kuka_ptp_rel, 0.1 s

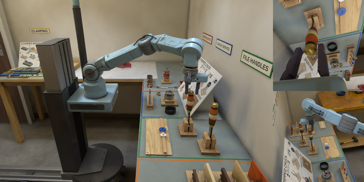R joints 6 63 -72 59 -88 -110 67, 606 -341 231, -2 -1 -100, -100 3 1, 36. Torso joints 515. Base. Camera 419 -1148 592, -6 91 -41, 100 6 -2

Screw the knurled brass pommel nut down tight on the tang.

PTP_REL {A1 0.41, A2 0.17, A3 0.15, A4 -0.61, A5 -0.09, A6 0.22, A7 -11.02}
